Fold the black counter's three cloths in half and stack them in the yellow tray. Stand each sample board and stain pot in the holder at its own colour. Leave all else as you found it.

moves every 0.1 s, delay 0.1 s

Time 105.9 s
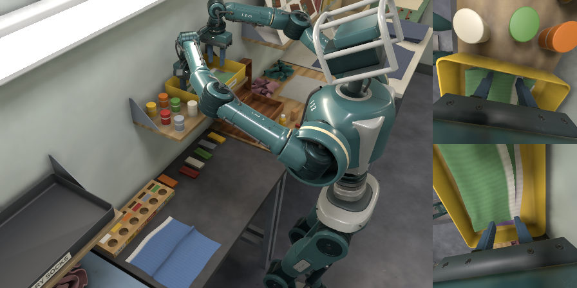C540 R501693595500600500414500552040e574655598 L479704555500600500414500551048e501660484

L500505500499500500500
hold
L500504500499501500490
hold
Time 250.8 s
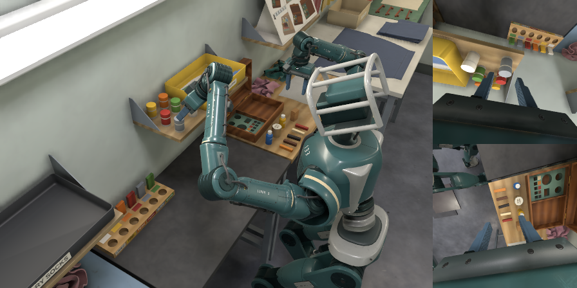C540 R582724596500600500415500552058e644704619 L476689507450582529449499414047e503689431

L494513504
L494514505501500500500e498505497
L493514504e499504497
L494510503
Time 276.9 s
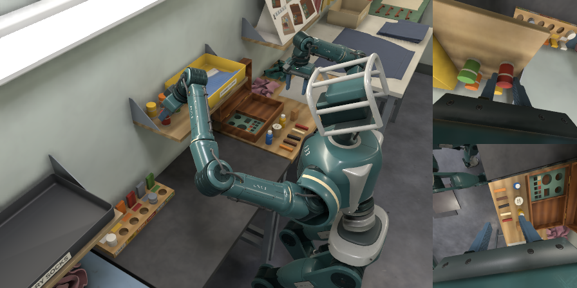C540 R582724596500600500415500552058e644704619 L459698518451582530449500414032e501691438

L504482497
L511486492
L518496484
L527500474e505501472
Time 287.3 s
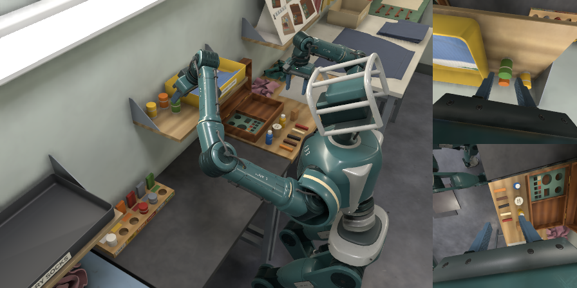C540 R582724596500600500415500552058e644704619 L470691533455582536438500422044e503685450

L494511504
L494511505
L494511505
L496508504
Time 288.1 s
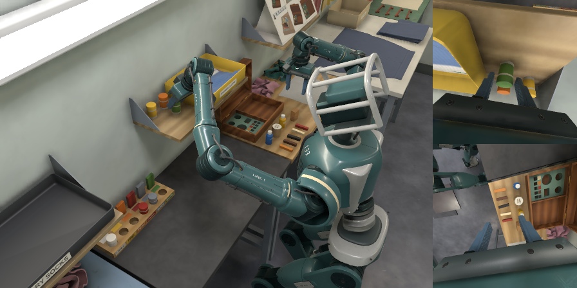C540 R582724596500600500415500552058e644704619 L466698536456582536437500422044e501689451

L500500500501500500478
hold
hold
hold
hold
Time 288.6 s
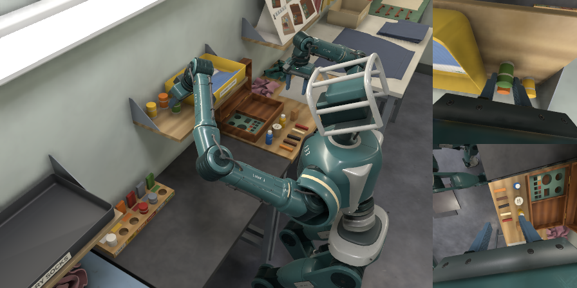C540 R582724596500600500415500552058e644704619 L466698536456582537437501422032e501689450

hold
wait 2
L501490499
L505482497
L515484490
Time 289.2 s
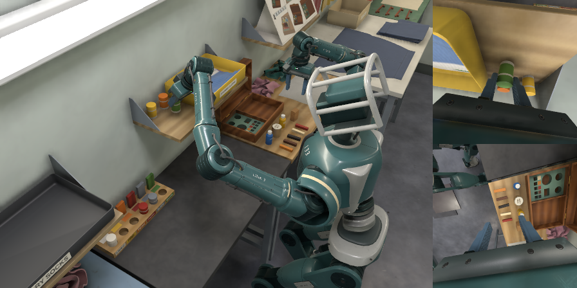C540 R582724596500600500415500552058e644704619 L466695536456582537437501422032e501688451

L525492482e504494481
L532497475499499500500e504495474
L535499472499499500500
L536501470499499500500
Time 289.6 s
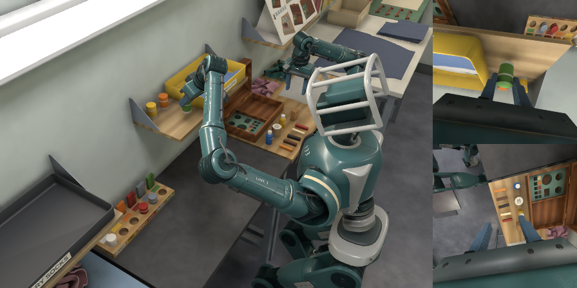C540 R582724596500600500415500552058e644704619 L478692527455581536437500422032e503686444

L535503468500498499500
L528504470500498499500
L521506474499498499500e504501478
L513513479499498499500
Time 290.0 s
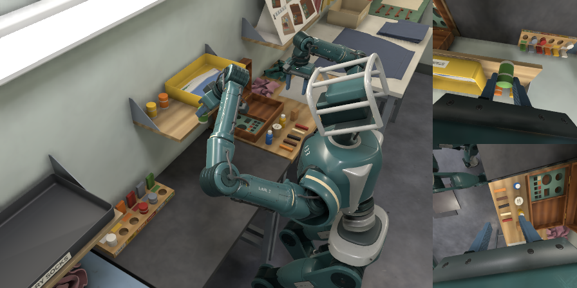C540 R582724596500600500415500552058e644704619 L491693515454581535439500421032e504687432

L506521482499498500500
L501533483500498500500
L499541484500498500500
L498545485500498499500
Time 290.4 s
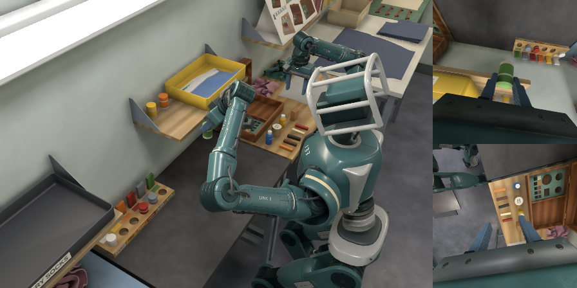C540 R582724596500600500415500552058e644704619 L494705507453582533442500419032e504691423

L497545487499498499500
L494542489500498500500e501520482
L492540492500498500500e502517483
L489539494
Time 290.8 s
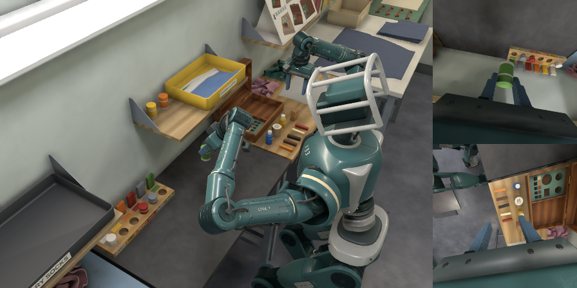C540 R582724596500600500415500552058e644704619 L492724501452582532445500417032e504701414

L486539497500499500500
L483539499500499500500
L481538501500499500500
L480537502500499500500
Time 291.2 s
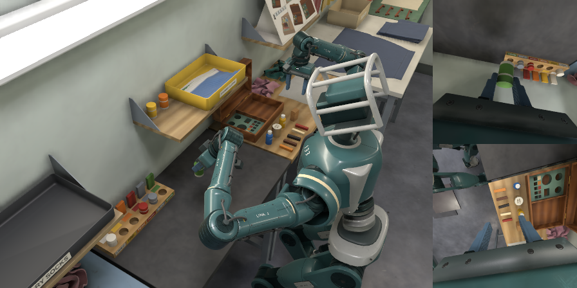C540 R582724596500600500415500552058e644704619 L485741500452582531446500416032e504710410

L478535504500499500500
L477533505500499500500
L476531506500498500500
L475527507e495506508
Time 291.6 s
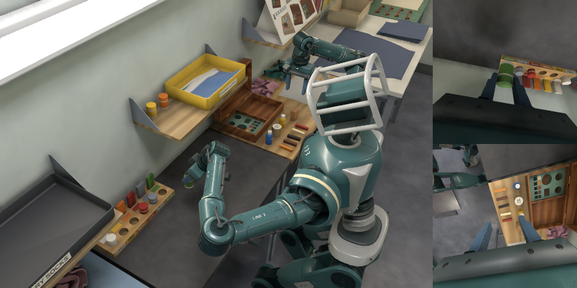C540 R582724596500600500415500552058e644704619 L475757502451582530447499415032e502716410

L473523509e495503508
L470521511
L467520514
L467519516
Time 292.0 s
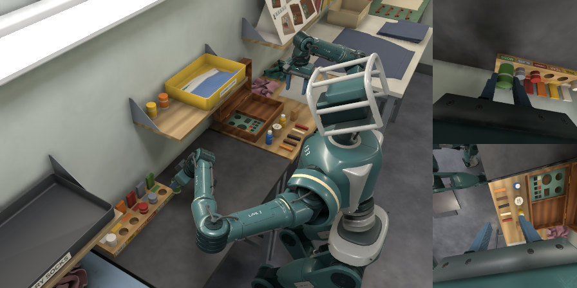C540 R582724596500600500415500552058e644704619 L462767506451582529448499414032e500719414

L468518517501499501500
L475514514
L484509510
L493504505
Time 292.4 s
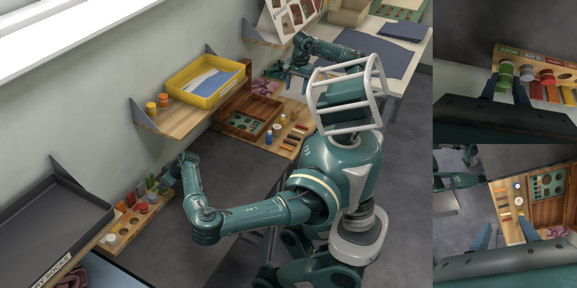C540 R582724596500600500415500552058e644704619 L450774512450582529449500414032e496722423

hold
hold
L500499500
hold
L499499500
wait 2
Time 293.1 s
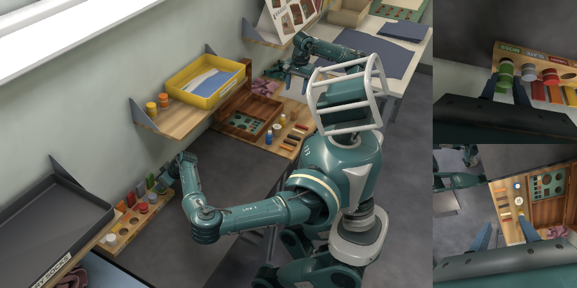C540 R582724596500600500415500552058e644704619 L449775513450582529449500414032e495723424

hold
L500500501
L501502502500501499500
L501504502
L500505501
L500506501
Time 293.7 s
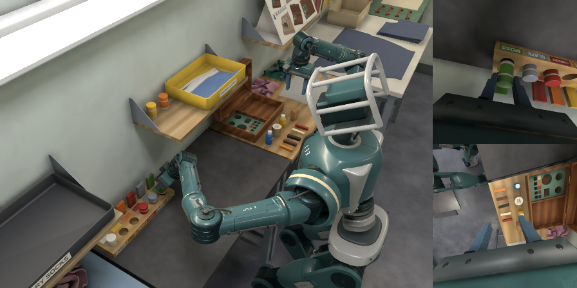C540 R582724596500600500415500552058e644704619 L449776514451582530448500414032e495723425

L500506500
L500506500
L500506500
L500506500
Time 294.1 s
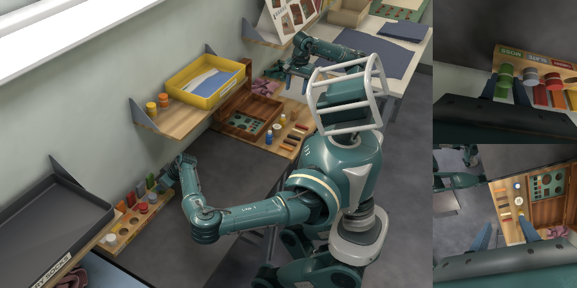C540 R582724596500600500415500552058e644704619 L449778514451582530448500414032e495724425

L500505500
L500505500e500499500
L500505500e500499500
L500505500e500500500
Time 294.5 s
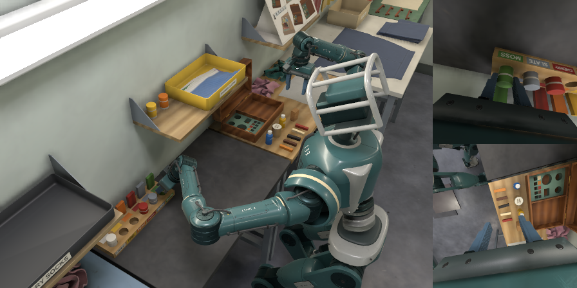C540 R582724596500600500415500552058e644704619 L449781514451582530448500414032e495725425

L500505500
R500500500 L500500500
hold
hold
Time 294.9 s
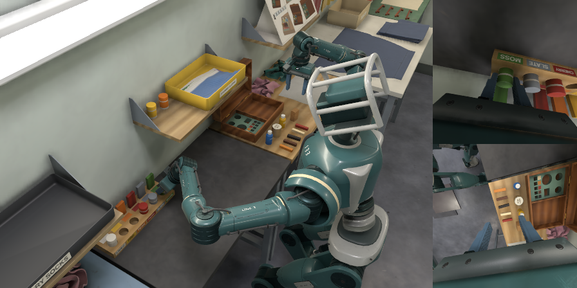C540 R582724596500600500415500552058e644704619 L449782514451582530448500414032e495725425

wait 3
L500500500500500500510
L500500500500500500509
hold
hold
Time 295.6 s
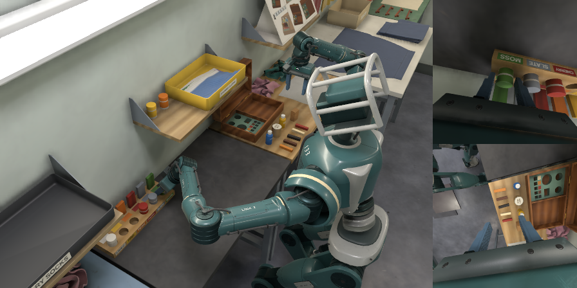C540 R582724596500600500415500552058e644704619 L449782514451582530448500414041e495725425

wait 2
L504492497
L509483494
L515476491
L520472488500500500503
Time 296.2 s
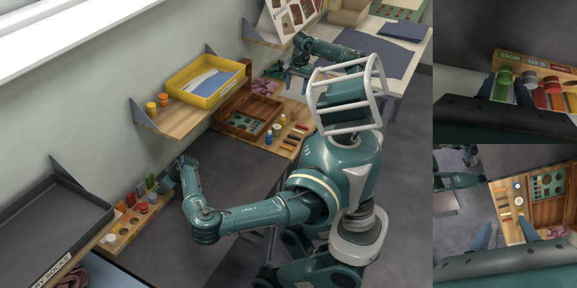C540 R582724596500600500415500552058e644704619 L451778513451582530448500414041e495724423

L524471487
L526472487
L527474487
L526474487499500500504
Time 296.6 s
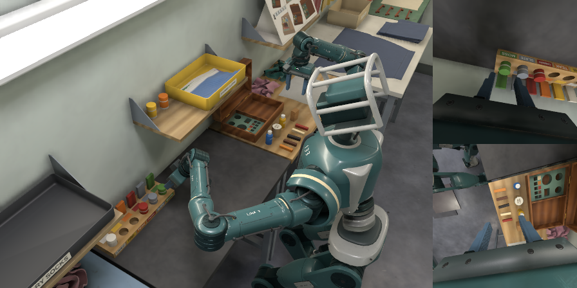C540 R582724596500600500415500552058e644704619 L461766507451582530448500414041e499720416

L525472488e507489489
L524471489e507487490
L523469490
L523467490
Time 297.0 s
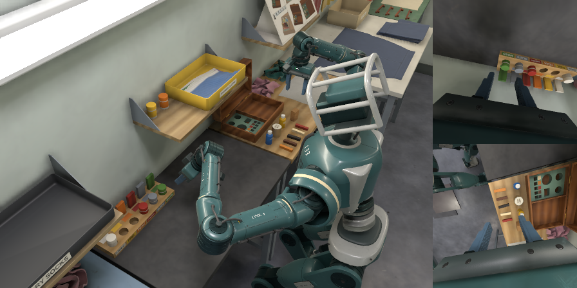C540 R582724596500600500415500552058e644704619 L472754502450582529448499414045e502716411

L522466491
L521466491
L520465493
L518464494
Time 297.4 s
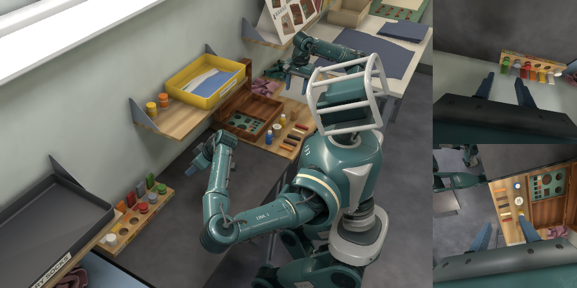C540 R582724596500600500415500552058e644704619 L482739498451582530448500414045e504711408

L514463497e503482504
L509463499e503480507
L505461503
L502457505
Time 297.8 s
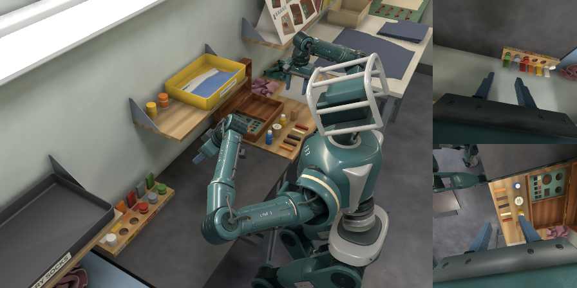C540 R582724596500600500415500552058e644704619 L488723496451582529448500415045e506704410

L500454507
L499453508
L498456508
L496462509e504479517
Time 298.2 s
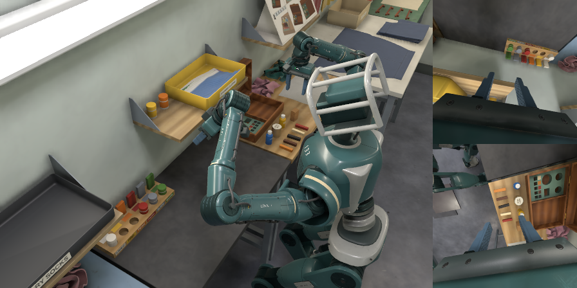C540 R582724596500600500415500552058e644704619 L489703499451582529448500415045e505695418

L494474509
L492485509
L487492511
L482495514
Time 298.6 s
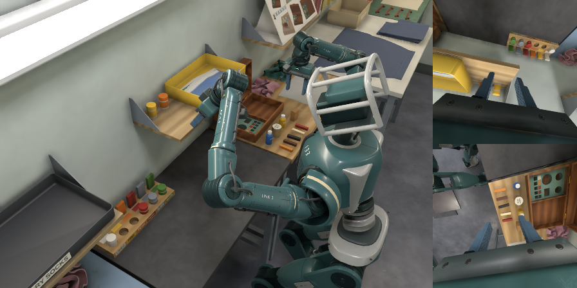C540 R582724596500600500415500552058e644704619 L487691503451582529448500415045e506688424

L476497517
L471497520
L466497523
L462498526e497496526
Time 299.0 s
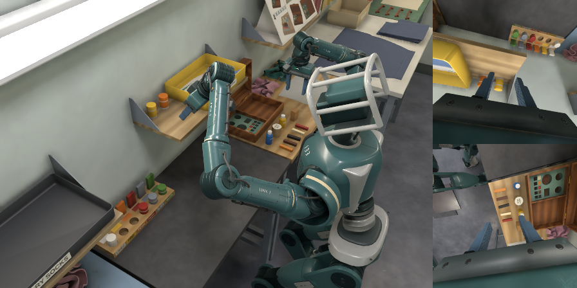C540 R582724596500600500415500552058e644704619 L476689510451582529448500415045e504687432

L457499528e498496531
L456499528e498498535
L464500523e499499531
L475500516e501499523
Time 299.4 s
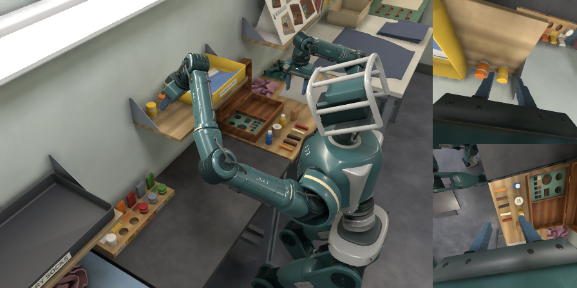C540 R582724596500600500415500552058e644704619 L458688521451582529448500415045e503685446

L487500508
hold
L499499500
hold
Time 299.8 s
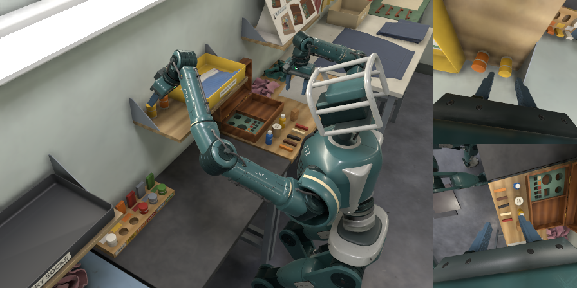C540 R582724596500600500415500552058e644704619 L452688526451582529448500415045e503685452

hold
hold
hold
L499503501
L498506502
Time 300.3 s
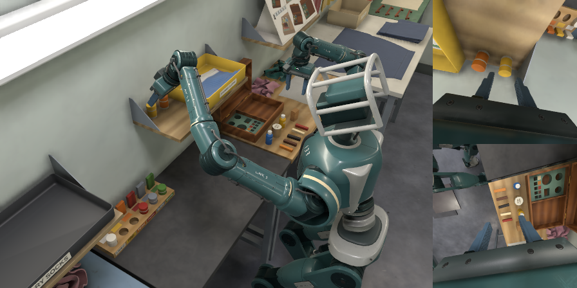C540 R582724596500600500415500552058e644704619 L451688526451582530448500415045e503685452

L496509503500499499500
L495511503
L494512504
L494511504501500500500
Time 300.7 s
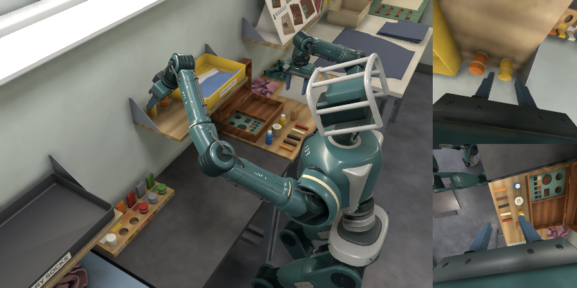C540 R582724596500600500415500552058e644704619 L450692527451582529449500414045e502687452

L494511504
L494511503
L495508503
L496505502
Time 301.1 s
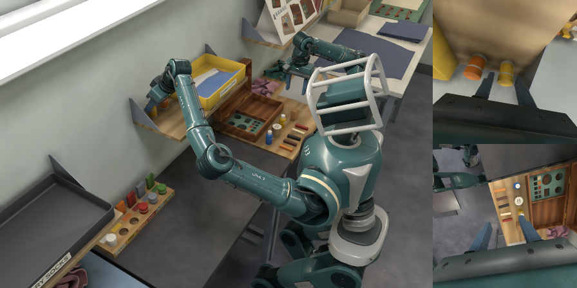C540 R582724596500600500415500552058e644704619 L447697528451582530449501414045e501690453

L498503501
hold
hold
hold
L500500500500500500477
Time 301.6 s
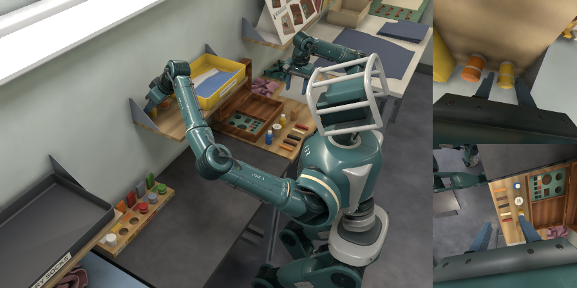C540 R582724596500600500415500552058e644704619 L446698529451582530449501414045e500690453

hold
hold
hold
hold
